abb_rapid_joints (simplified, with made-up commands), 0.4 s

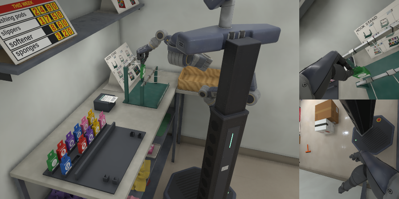R joints -18 -16 -14 89 -15 -109 -73, 147 -229 -22, -10 -90 -43, -49 42 -76, 96, tips 15 -12 123, 21 106 124, 4 106 125, -13 107 122, -28 104 102. L joints -57 68 69 106 -83 -75 15, 493 258 310, 6 6 -100, -55 -83 -8, 0, tips 16 -39 125, 17 -51 125, 6 -45 63, -10 -43 56, -22 -42 51. Torso joints 673. Base. Camera -965 815 944, 79 -33 -51, -38 -92 1
T_ROB_R: MoveAbsJ [-18.1,-15.7,-13.7,89.5,-15.3,-109.1,-73.1], v10, fine, tool0;
T_ROB_R: g_MoveTo 96.0;
T_ROB_R: Set_thumb [14.9,-12.0,123.1];
T_ROB_R: Set_index [21.1,105.7,124.2];
T_ROB_R: Set_middle [4.0,106.3,125.3];
T_ROB_R: Set_ring [-12.5,106.7,121.6];
T_ROB_R: Set_little [-28.1,104.4,102.2];
T_ROB_L: MoveAbsJ [-57.0,68.2,68.9,106.1,-82.8,-74.6,15.0], v10, fine, tool0;
T_ROB_L: g_MoveTo 0.0;
T_ROB_L: Set_thumb [15.5,-38.9,124.8];
T_ROB_L: Set_index [16.7,-50.8,125.3];
T_ROB_L: Set_middle [6.3,-45.4,63.0];
T_ROB_L: Set_ring [-10.1,-42.7,55.6];
T_ROB_L: Set_little [-22.2,-42.1,50.9];
Set_torso [672.6];
Set_base [0.0,0.0,0.0];

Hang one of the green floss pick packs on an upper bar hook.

T_ROB_L: MoveAbsJ [-53.2,69.7,69.7,104.4,-80.4,-74.4,13.0], v40, fine, tool0;
T_ROB_L: Set_thumb [17.9,-50.1,121.6];
T_ROB_L: Set_index [17.7,-44.7,123.3];
T_ROB_L: Set_middle [6.2,-44.6,63.7];
T_ROB_L: Set_ring [-10.2,-42.9,55.5];
T_ROB_L: Set_little [-21.6,-41.7,50.9];
